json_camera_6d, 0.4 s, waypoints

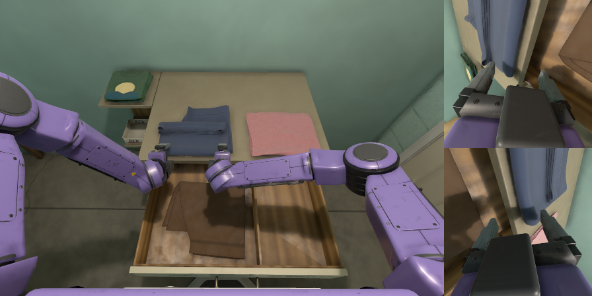R 2 42 788, 1 -17 99, 0 -99 -17, 92. L -205 42 788, 0 -17 98, 0 98 17, 94. Base. Head 0 55. Camera 1515, 0 -57 -82
{"right": {"position": [0.002, 0.042, 0.788], "rotation": [-1.000, -0.002, 0.008, 0.001, -0.985, -0.171], "gripper": 0.092}, "left": {"position": [-0.205, 0.042, 0.788], "rotation": [1.000, 0.001, 0.001, -0.002, 0.985, 0.173], "gripper": 0.094}, "base": [0.000, 0.000, 0.000], "head": [0.002, 0.960]}

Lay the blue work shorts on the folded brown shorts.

{"right": {"position": [0.003, 0.040, 0.833], "rotation": [-1.000, -0.002, 0.008, 0.001, -0.986, -0.168], "gripper": 0.092}, "left": {"position": [-0.205, 0.040, 0.833], "rotation": [1.000, 0.001, 0.002, -0.002, 0.985, 0.173], "gripper": 0.094}, "base": [0.000, 0.000, 0.001], "head": [0.002, 0.959]}
